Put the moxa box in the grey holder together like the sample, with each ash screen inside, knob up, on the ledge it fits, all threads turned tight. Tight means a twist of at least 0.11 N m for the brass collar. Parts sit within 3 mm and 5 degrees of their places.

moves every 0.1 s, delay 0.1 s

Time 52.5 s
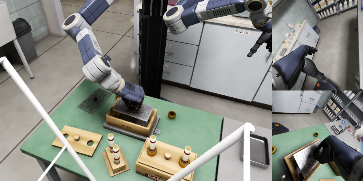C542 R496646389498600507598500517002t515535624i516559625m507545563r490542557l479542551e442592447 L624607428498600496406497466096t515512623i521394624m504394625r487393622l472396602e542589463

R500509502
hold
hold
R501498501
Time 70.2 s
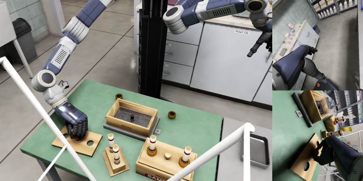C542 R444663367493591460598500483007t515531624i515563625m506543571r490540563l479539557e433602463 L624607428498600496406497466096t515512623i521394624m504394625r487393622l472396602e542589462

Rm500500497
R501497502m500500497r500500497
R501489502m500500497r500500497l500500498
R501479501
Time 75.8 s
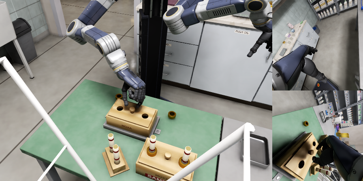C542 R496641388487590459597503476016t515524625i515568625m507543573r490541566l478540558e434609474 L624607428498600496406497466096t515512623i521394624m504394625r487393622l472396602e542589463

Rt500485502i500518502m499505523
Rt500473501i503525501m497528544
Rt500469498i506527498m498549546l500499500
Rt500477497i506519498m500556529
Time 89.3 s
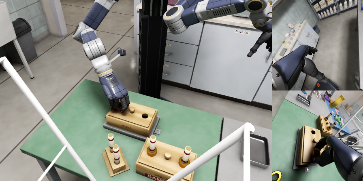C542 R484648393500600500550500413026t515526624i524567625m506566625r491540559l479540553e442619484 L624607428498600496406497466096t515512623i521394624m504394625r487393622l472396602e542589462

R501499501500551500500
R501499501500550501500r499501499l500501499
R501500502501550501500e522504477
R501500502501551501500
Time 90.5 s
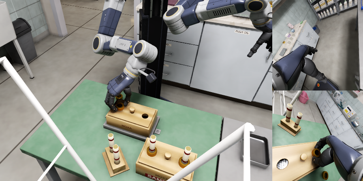C542 R484648393500600499410500456032t515523624i524570625m506569625r490541557l478542551e463621465 L624607428498600496406497466096t515512623i521394624m504394625r487393622l472396602e542589463

Rr500499506l500499503
R501495501500494500500l501498506
R501491501500484500500
R500493501500470500500r500500502l500500503e484505518
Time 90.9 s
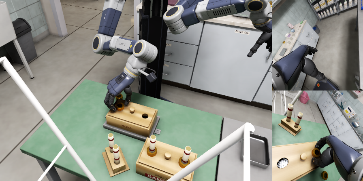C542 R484647393500600500412500453040t515520624i524574625m506575625r490540561l478540555e462621465 L624607428498600496406497466096t515512623i521394624m504394625r487393622l472396602e542589463

R499497502500457500500r500500502l500500502e480507530
R500499502500451500500r500500502l500500502
R501499501500450500500m501500500r500500502
R501499501500450500500r500500502e480499524
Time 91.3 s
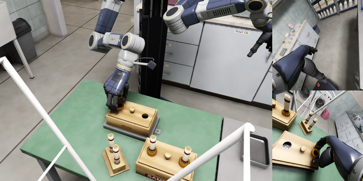C542 R484645393500600500452500412041t515519624i524574625m506575625r490540564l479540558e455624477 L624607428498600496406497466096t515512623i521394624m504394625r487393622l472396602e542589462

R501499501500449500500
R500500501499449500500
R499500500500450499500e467479495
R499499501500450499500
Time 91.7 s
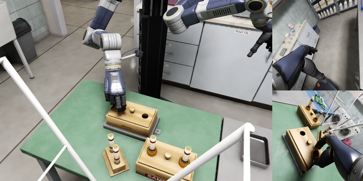C542 R484646393499600500535500406041t515519624i524574625m507575625r490540566l479539559e441619483 L624607428498600496406497466096t515512623i521394624m504394625r487393622l472396602e542589462

R500498501500450499500
R501499500500450499500
R501499500501449500500
R501498501500449500500
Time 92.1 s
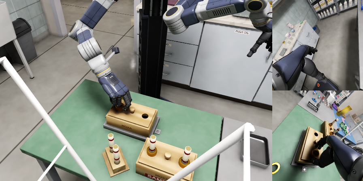C542 R484646393499600500590501455041t515519624i524574625m507575625r490540566l479539559e433607470 L624607428498600496406497466096t515512623i521394624m504394625r487393622l472396602e542589462

R501498501500449499500
R501498501500450500500
R501499501500451500500e518470454
R501502501500462500500
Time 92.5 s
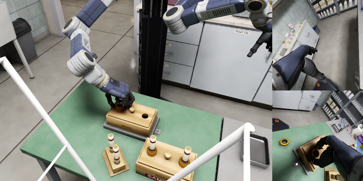C542 R484646393499600500596501530041t515519624i524574625m507575625r490540566l479539559e438595452 L624607428498600496406497466096t515512623i521394624m504394625r487393622l472396602e542589463

R501506501500475500500t500503500i500497500m500496500
R501506501500487500500t500505500i500496500m500495500
Ri500496500m500495500
R500500502t500504500i500496500m500495500
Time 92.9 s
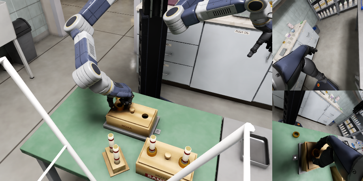C542 R484648393500600500581500559034t515522624i524571625m507571625r490540566l479539559e442592446 L624607428498600496406497466096t515512623i521394624m504394625r487393622l472396602e542589463

Rt500499500i500496500m500495500
Rt500498500i500496500m500495500
R501500501500501501500i500496500m500500499
R501500501500507500500i500496500
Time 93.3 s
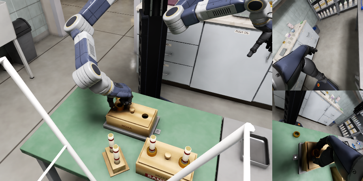C542 R484648393500600500581500559031t515522624i524567625m507568626r490540566l479539559e442593446 L624607428498600496406497466096t515512623i521394624m504394625r487393622l472396602e542589463

R500500501500516500500t500501500i499500500m500498499
R500500501500530500500t501508499i499498499m499494499r500500499e484513523
R500500501499543500500t501512498i499496499m499493499r500500497l500500497
R500499501499549500500t501513497i499494498m499493498l501500497
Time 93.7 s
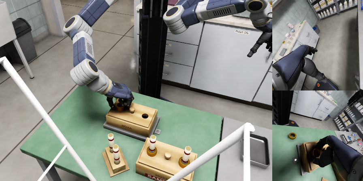C542 R484648393499600500596501529028t515523624i524566625m506566625r490540566l479539559e436599457 L624607428498600496406497466096t515512623i521394624m504394625r487393622l472396602e542589463

R500499501500550500500t501514497i499493498m500492497r500500497
R500499501500550500500t502515497i499492498m500491497r500500497l501501498
R501499501499551500500t502513497i499493498m500492497l500500498e502524539
R501499501499551500500t502515496m500491497r500500497l500500498
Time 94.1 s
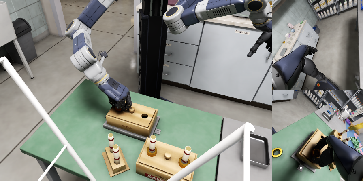C542 R484648393499600500589501455026t515524624i524566625m506566625r490540562l479540556e434610475 L624607428498600496406497466096t515512623i521394624m504394625r487393622l472396602e542589462

R501499502500550500500t502517496i498492498r500500497l500500498
R501499502500550500500t502518495m500490496l500501498
R502499501500550500500r500501497l500501498
R502499501500551500500i499491497l500501498
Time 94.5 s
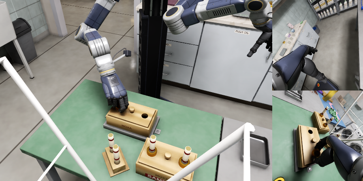C542 R484648393500600500543500410026t515525624i524566625m506566625r490540559l479540553e441618484 L624607428498600496406497466096t515512623i521394624m504394625r487393622l472396602e542589462

R501499501500551500500
R501499501500551501500e522504479
R501500501500551501500r499501499l500501499
R501500501500550501500
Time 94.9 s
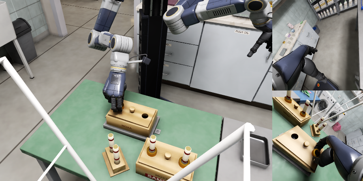C542 R484648393500600499460500408026t515524624i524565625m507566625r490541557l478541552e455624478 L624607428498600496406497466096t515512623i521394624m504394625r487393622l472396602e542589463

R501500502501549501500t501514496i499493498m499492497r500501499e518490458
R501499502501539501500t500505499i500497499m500497499r501500500
R502498501501526501500t500499500i500501500m500501500r501499501l500499501
R502499502501513500500t501498500i500502500m501502500r500499501
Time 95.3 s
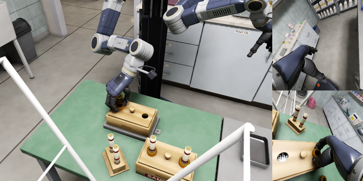C542 R484648393500600499413499450027t514524624i524566625m506566625r491542556l478542551e462621465 L624607428498600496406497466096t515512623i521394624m504394625r487393622l472396602e542589463

Rt501497500i500503500m500503500
Rt501496500i500504500m500503500
R501498502500499501500i499507500m500507499r500500503l501499502
R500495501500493501500r500499504l500499503
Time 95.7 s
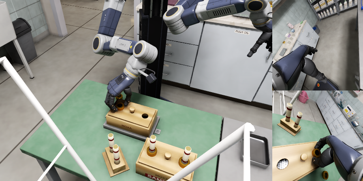C542 R484648393500600500410500456035t515520624i524570625m506570625r490541557l478541552e463621464 L624607428498600496406497466096t515512623i521394624m504394625r487393622l472396602e542589463

R500492501500484500500m500504500
R500493501501470500500r500500505l501498503e484504518
R500497501501457500500l501498503e479506530
R500499502500451500500l501499503
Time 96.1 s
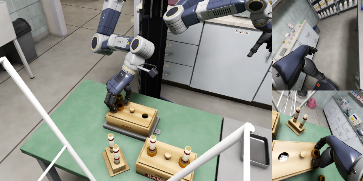C542 R484646393499600500430500429041t515519624i523575625m507575625r490540563l478539556e457622472 L625607428498600496406497466096t515512623i521394624m504394625r487393622l472396602e542589463

R500499502500450499500r500500502e482505534
R501499501500450500500r500500502l500500502
R501499500499450500500e475492515
R500499500500449499500l500500501
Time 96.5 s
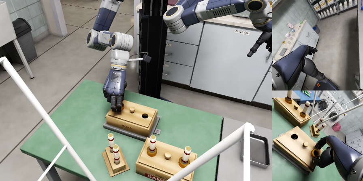C542 R484646393499600500497500400041t515519624i523575625m507575625r491540566l479538558e448622484 L624607428498600496406497466096t515512623i521394624m504394625r487393622l472396602e542589462

R499500501500449499500l500501501
R500499501500450499500
R500499501500450500500
R500498501500450499500
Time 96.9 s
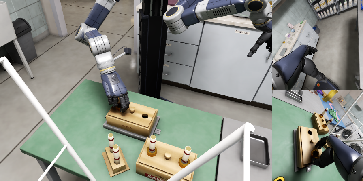C542 R484646393499600500567501426041t515519624i523575625m507575625r491540566l479539560e435612478 L624607428498600496406497466096t515512623i521394624m504394625r487393622l472396602e542589462

R501499501501450499500
R501499500501449500500
R501498500500449500500
R501498501500450499500e512471453
